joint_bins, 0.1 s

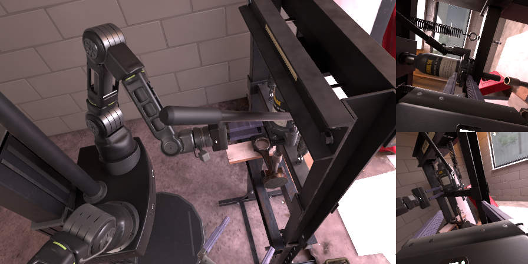R joints -56 -38 -90 127 46 48 57, 465 -287 1084, 70 71 -7, 71 -70 -7, 110. L joints -36 24 3 134 41 -74 54, 569 0 1130, 100 0 0, 0 1 -100, 28. Torso joints 543. Camera 418 -447 1726, -3 62 -78, 98 -13 -15

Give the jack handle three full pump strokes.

128 128 128 128 128 128 128 255 125 123 131 135 132 125 128 65 128
